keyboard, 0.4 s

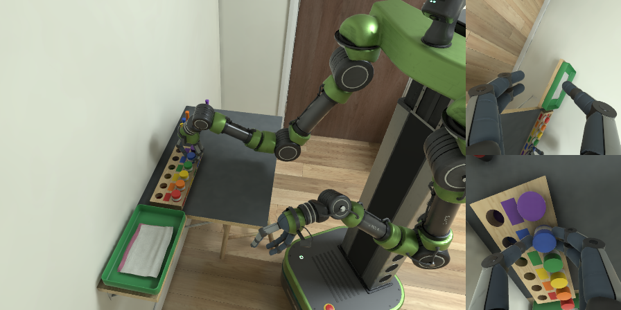R -174 990 1036, 0 100 0, 92 0 -39, 27, tips 0 -22 145, 12 21 146, -12 21 147. L 92 883 545, -67 71 -23, -67 -71 -23, 60, tips 0 39 145, 12 -38 146, -12 -38 147. Base. Camera 1045, 0 69 72, 100 0 0

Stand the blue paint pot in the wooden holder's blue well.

R> f2 x15 thumb 0 -5 1 index 0 5 2 middle 0 5 1
